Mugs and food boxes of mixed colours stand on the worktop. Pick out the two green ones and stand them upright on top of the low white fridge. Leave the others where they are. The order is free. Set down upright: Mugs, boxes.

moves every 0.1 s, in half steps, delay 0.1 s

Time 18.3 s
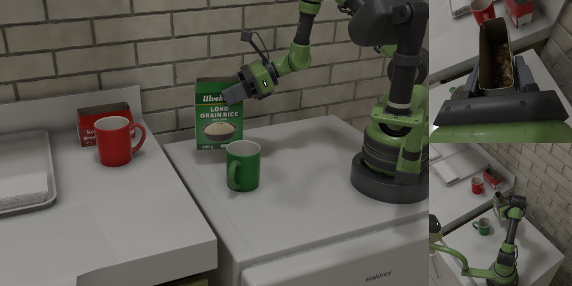C527 R503603509409540493492500600047

R510548509
R503532503
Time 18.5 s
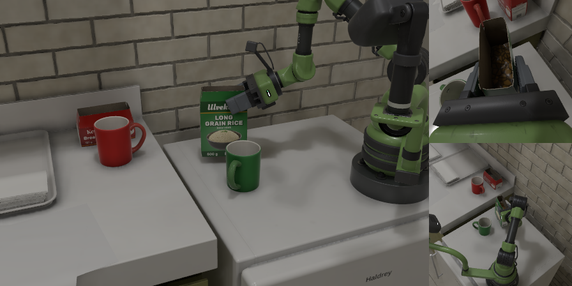C527 R505609510409540496496500600047

R502516500
hold
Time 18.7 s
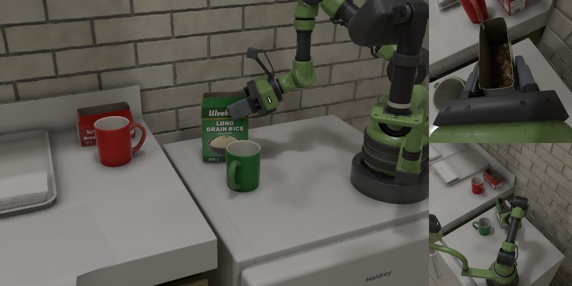C527 R506612511409540497497500600047

hold
hold
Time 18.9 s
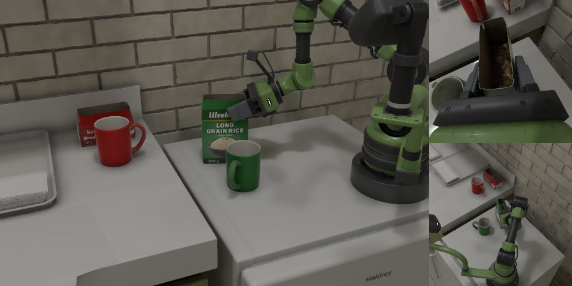C527 R506613511409540497497500600047

R500500500500500500526
hold
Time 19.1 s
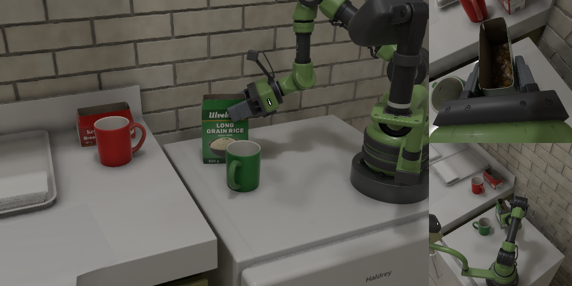C527 R506613511409540497497500600047

R500498500
R500492500
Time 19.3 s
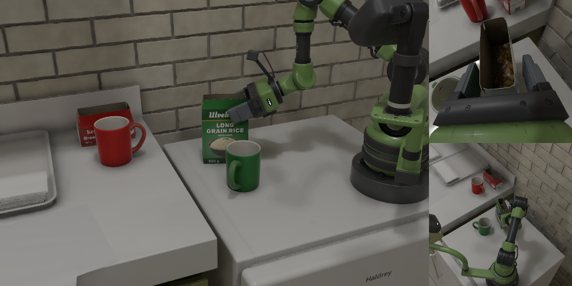C527 R506613511409540497497500600068

R500470500
R502442500
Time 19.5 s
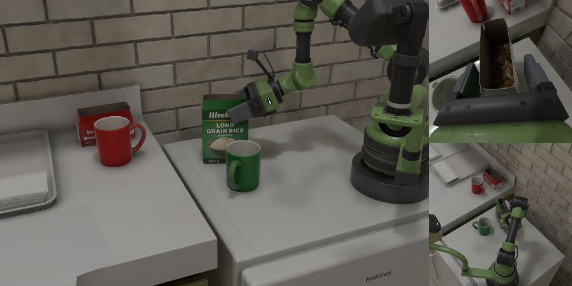C527 R506612511409540497497500600073

R510408500
R522386501
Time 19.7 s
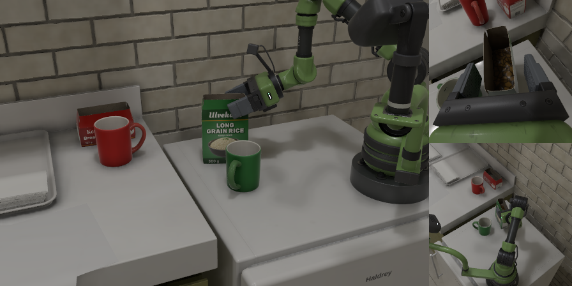C527 R506609511409540497497500600073

R543386502
R559398502
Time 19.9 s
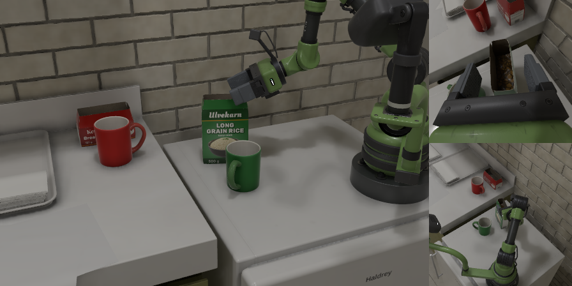C527 R508598511409540497497500600073

R566424501
R562446500
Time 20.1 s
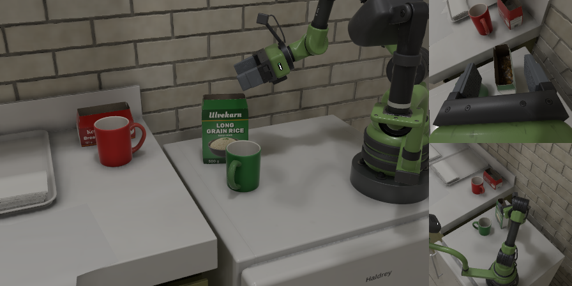C527 R513590511409540497497500600073

R543470500
hold
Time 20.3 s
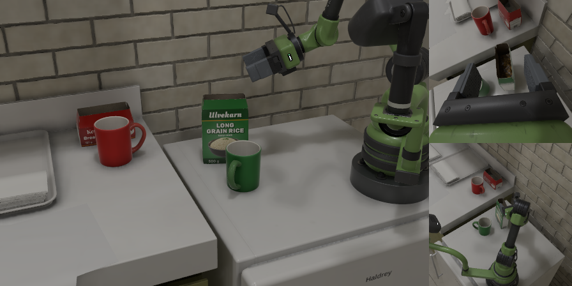C527 R517586511409540497497500600073

hold
hold
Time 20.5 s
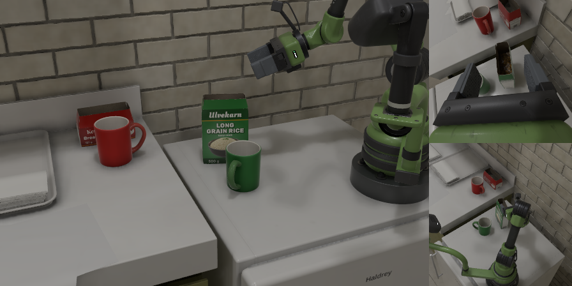C527 R519585511409540497497500600073

R502500500
hold
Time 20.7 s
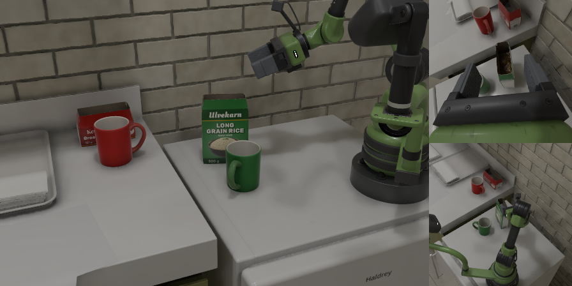C527 R519585511409540497497500600073

hold
hold
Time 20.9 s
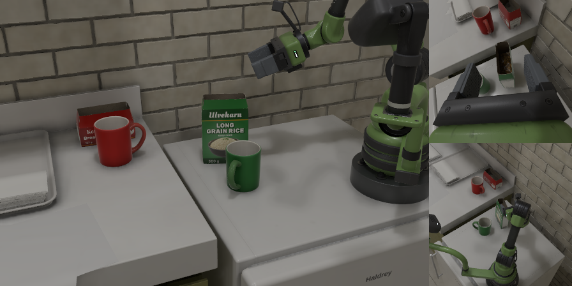C527 R520585511409540497497500600073

hold
hold
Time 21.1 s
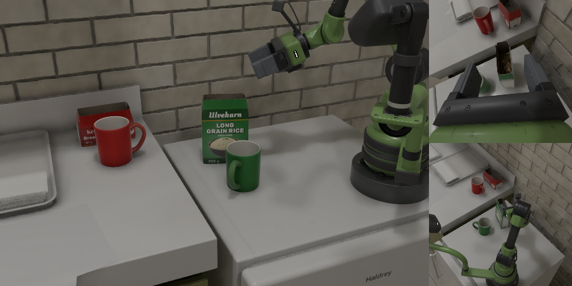C527 R520585511409540497497500600073

hold
hold
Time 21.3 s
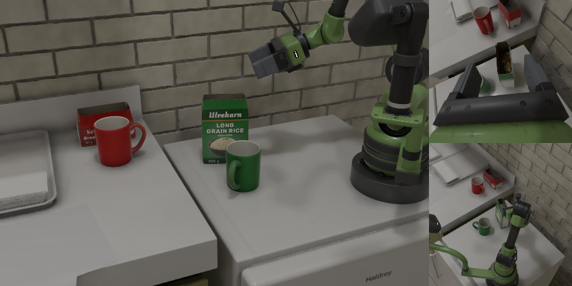C527 R520585511409540497497500600073

done
